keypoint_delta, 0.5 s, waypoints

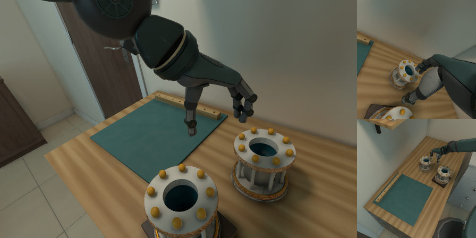R 44 199 270, 3 100 1, 95 -3 31, 80, tips 15 0 125, 21 94 126, 4 94 125. Base. Camera 425, -7 57 82, 99 13 0

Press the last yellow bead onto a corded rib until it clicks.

done
